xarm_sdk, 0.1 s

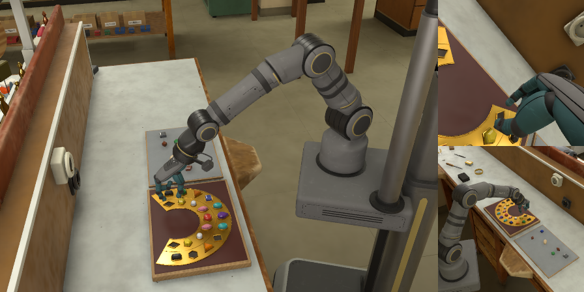R 494 305 55, -4 -2 -100, 90 44 -5, 14, tips 13 20 105, 13 58 106, 5 36 62. Base. Camera 155 1106 808, 20 -79 -57, -97 -23 -3
arm.set_servo_cartesian([494.2, 304.8, 54.9, -177.3, 0.0, 116.3])
arm.set_gripper_position(150)
arm.move_thumb(12.7, 20.4, 104.6)
arm.move_index(13.1, 58.1, 105.6)
arm.move_middle(5.2, 36.3, 62.0)
base.move(0.0, 0.0, 0.0)

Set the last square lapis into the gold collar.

arm.set_servo_cartesian([526.3, 244.0, 54.4, -178.0, 0.0, 117.3])
arm.set_gripper_position(153)
arm.move_thumb(12.8, 20.1, 104.6)
arm.move_index(13.0, 58.1, 105.6)
arm.move_middle(5.2, 36.6, 62.1)
base.move(0.1, -0.1, 0.0)
